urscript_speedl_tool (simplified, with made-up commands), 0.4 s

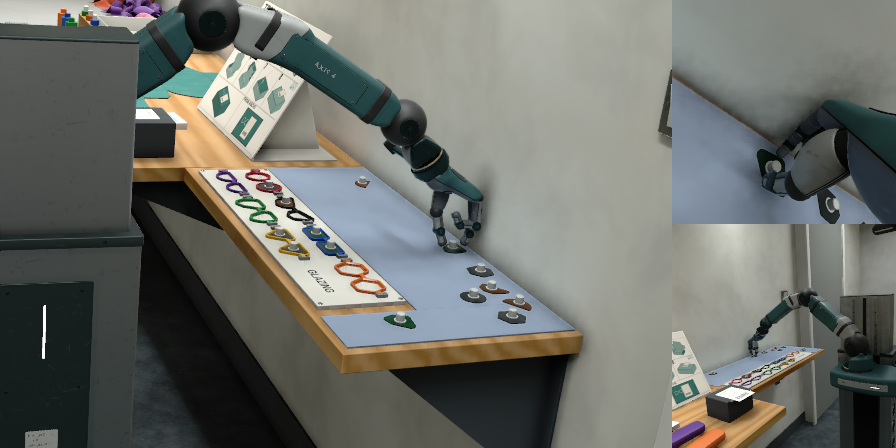R 272 633 1805, 4 100 1, 97 -4 22, 12, tips 15 28 125, 15 66 126, 6 44 74. Base. Camera 653, 4 33 94, 99 -11 0

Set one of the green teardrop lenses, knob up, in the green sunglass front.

speedl(in_tool([0.000, 0.000, 0.002, 0.00, 0.00, 0.00]), a=5)
rq_move(246)
set_thumb([0.000, 0.015, 0.000])
set_index([0.000, -0.017, 0.000])
set_middle([0.000, 0.000, 0.000])
set_base([0.000, 0.000, 0.000])
